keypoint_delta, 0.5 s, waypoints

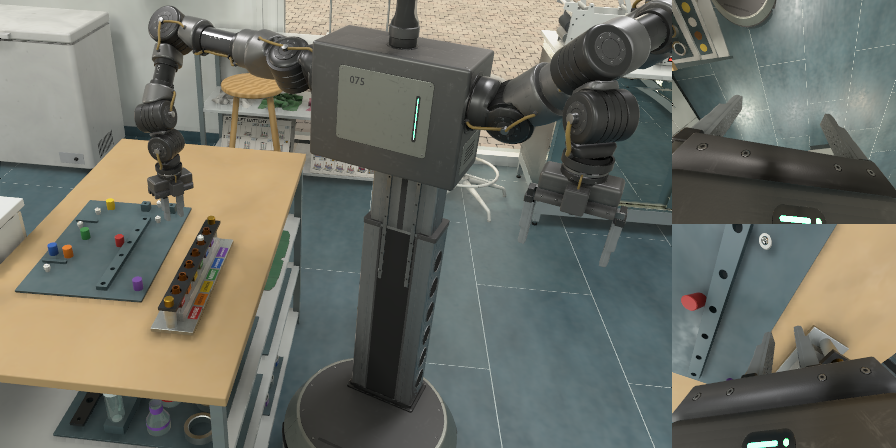R -408 897 1481, 0 100 0, 76 0 64, 29. L 369 508 790, 0 100 0, 89 0 -46, 110. Base. Camera 990, 2 52 85, 100 -4 0

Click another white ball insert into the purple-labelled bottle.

R433532581515499487484499512 L500500500 B500500500
